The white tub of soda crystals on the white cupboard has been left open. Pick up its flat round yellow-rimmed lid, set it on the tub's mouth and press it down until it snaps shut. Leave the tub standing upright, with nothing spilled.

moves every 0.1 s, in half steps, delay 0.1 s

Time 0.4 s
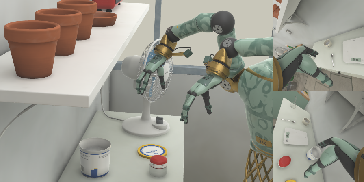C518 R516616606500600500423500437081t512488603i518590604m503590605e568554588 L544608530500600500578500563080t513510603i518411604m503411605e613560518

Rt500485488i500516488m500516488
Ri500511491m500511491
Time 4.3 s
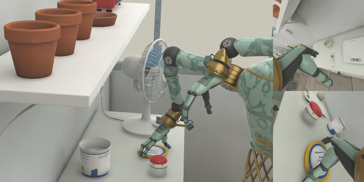C518 R523690635492599509422499437081t513472592i518607592m503608593e536594639 L544608530500600500578500563080t513510603i518411604m503411605e613560518

R502500500t500503502i500494504m500495503
Rt500509507i500486510m500488509
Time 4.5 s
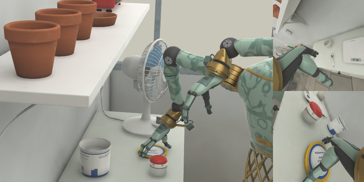C518 R523690635492599509422499437081t513470591i518608592m503609593e536594639 L544608530500600500578500563080t513510603i518411604m503411605e613560518

Rt500511508i500487509m500488509
Rt500509506i500494504m500493505
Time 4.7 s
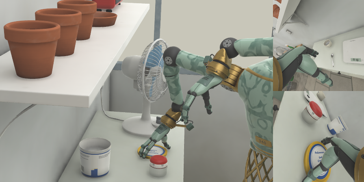C518 R523690635492599509422499437081t513475595i518601598m503602598e536594639 L544608530500600500577500563080t513510603i518411604m503411605e613560518

Rt500502502i500497501m500500499
Rt500499498i500496501m500499499
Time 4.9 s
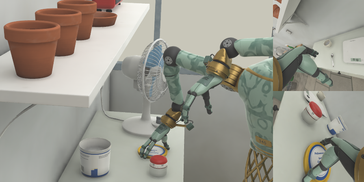C518 R523690635492599509422499437081t513477597i518598599m503601600e536594639 L544608530500600500578500563080t513510603i518411604m503411605e613560518

hold
Rt500502500i500493503m500495502
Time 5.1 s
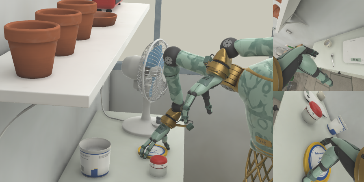C518 R523690635492599509422499437081t513476596i518598599m503601599e536594639 L544608530500600500577500563080t513510603i518411604m503411605e613560518

Rt500505502
hold
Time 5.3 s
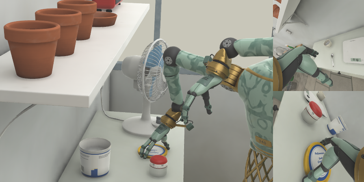C518 R523690635492599509422499437081t513477596i518597599m503600599e536594639 L544608530500600500578500563080t513510603i518411604m503411605e613560518

Rt499504502i500493503m501495502
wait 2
R504496500m500494502
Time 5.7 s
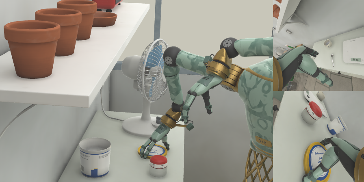C518 R523690635491599509422499437081t513479597i518597600m503600600e536594639 L544608530500600500577500563080t513510603i518411604m503411605e613560518

R504492500
R502484500
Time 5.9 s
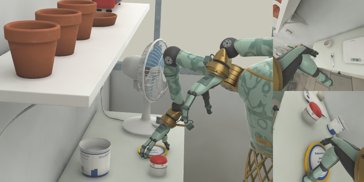C518 R523689635492599509422499437081t513480597i518597600m503600600e536594639 L544608530500600500578500563080t513510603i518411604m503411605e613560518

R502476498
R502464496
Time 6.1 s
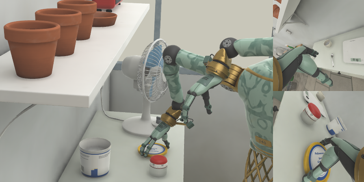C518 R523687635492599509422499437081t514480598i518596600m503600600e535593637 L544608530500600500578500563080t513510603i518411604m503411605e613560518

R499452494
R491438489
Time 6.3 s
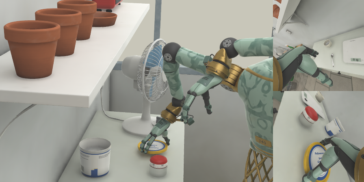C518 R523683635492599509422499437081t514480598i518596600m503600600e535590635 L544608530500600500578500563080t513510603i518411604m503411605e613560518

R484428484
R475420475t497501500m501494502
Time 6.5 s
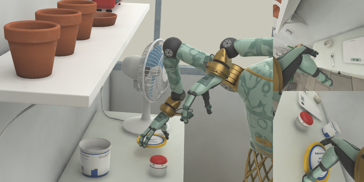C518 R521676634492599509422499437081t514480598i518596600m503600600e535584630 L544608530500600500577500563080t513510603i518411604m503411605e613560518

R464418468
R449432458
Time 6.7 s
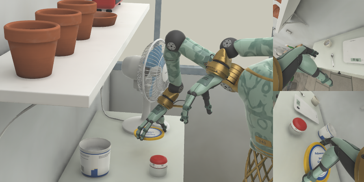C518 R518667631492599509422500437081t513480598i518596600m503600600e536577623 L544608530500600500577500563080t513510603i518411604m503411605e613560518

R437450447
R429466440
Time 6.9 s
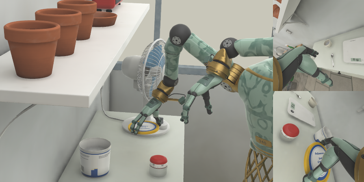C518 R512660625492599509422500437081t512480597i518596600m504600600e539570616 L544608530500600500577500563080t513510603i518411604m503411605e613560518

R426478436
R424488436t500502501i499494503
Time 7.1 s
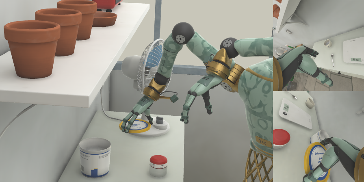C518 R503657619492599510422500437081t512480597i518596600m504600600e540568610 L544608530500600500577500563080t513510603i518411604m503411605e613560518

R424496434
R426500434
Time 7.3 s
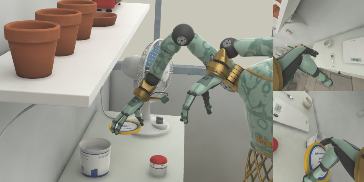C518 R495656611492599510422500437081t513480597i518596600m504600600e540568605 L544608530500600500578500563080t513510603i518411604m503411605e613560518

R426502436
R433504443
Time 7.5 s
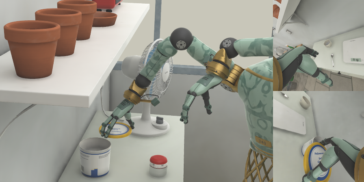C518 R486656604493599510422500437081t513480598i518597600m504600600e539571602 L544608530500600500578500563080t513510603i518411604m503411605e613560518

R444506450
R457508461
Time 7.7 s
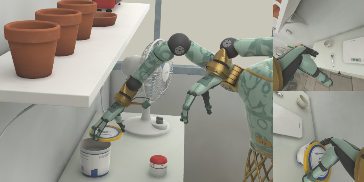C518 R479656598492599510422500437081t513480598i518597600m504600600e537574599 L544608530500600500578500563080t513510603i518411604m503411605e613560518

R469510473
R482510484
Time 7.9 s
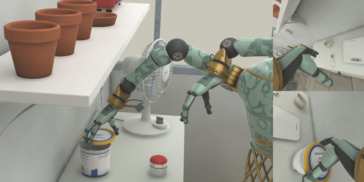C518 R474657594492599509422500437081t513480598i518597600m504600600e535578596 L544608530500600500578500563080t513510603i518411604m503411605e613560518

R493506493
hold
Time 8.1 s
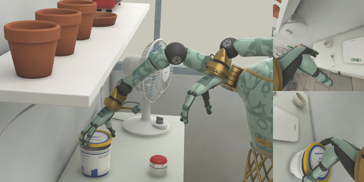C518 R472658592492599509422500437081t513480598i518597600m504600600e534581595 L544608530500600500578500563080t513510603i518411604m503411605e613559518

R504500500
hold
hold
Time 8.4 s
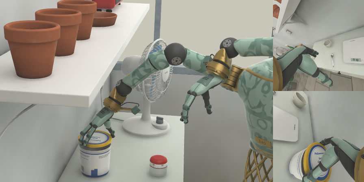C518 R472659592492599509422500437081t513480598i518597600m504600600e534582595 L544608530500600500578500563080t513510603i518411604m503411605e613559518

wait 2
R506500501
hold
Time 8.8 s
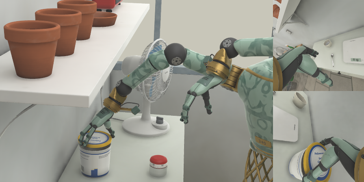C518 R472659592492599509422500437081t513480598i518597600m504600600e534582595 L544608530500600500578500563080t513510603i518411604m503411605e613559518

hold
R506498499
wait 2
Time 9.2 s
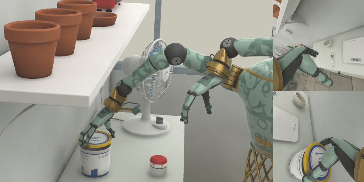C518 R472659592492599509422500437081t513480598i518597600m504600600e534582595 L544608530500600500578500563080t513510603i518411604m503411605e613559518

R506508499502498504500
R508518501505498507500
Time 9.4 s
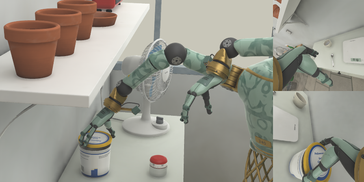C518 R472659592492599509422499437081t513480598i518597600m504600600e534582595 L544608530500600500578500563080t513510603i518411604m503411605e613559518

R508518501503500506500
R506514501
